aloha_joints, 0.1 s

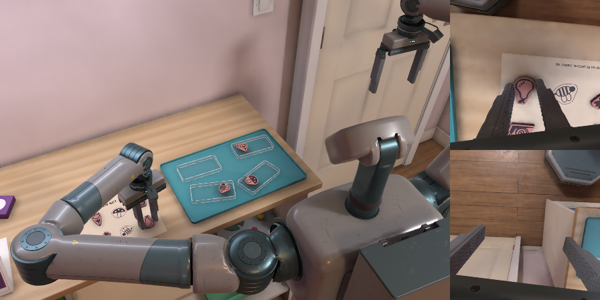R joints -8 134 23 107 135 -86 29, 455 -395 317, 0 0 -100, 0 100 0, 128. L joints 100 72 -102 125 -89 86 -108, 465 389 16, 0 0 -100, -33 94 0, 36. Torso joints 580. Base. Camera -389 473 1073, 68 -27 -68, -37 -93 0
[1.745, 1.253, -1.778, 2.183, -1.553, 1.505, -1.882, 0.28, -0.144, 2.347, 0.404, 1.876, 2.355, -1.498, 0.501, 1.00, 0.580, 0.000, 0.000, 0.000]

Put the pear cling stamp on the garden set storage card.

[1.745, 1.255, -1.777, 2.183, -1.552, 1.506, -1.884, 0.38, -0.144, 2.347, 0.404, 1.876, 2.355, -1.498, 0.501, 1.00, 0.580, 0.000, 0.000, 0.000]
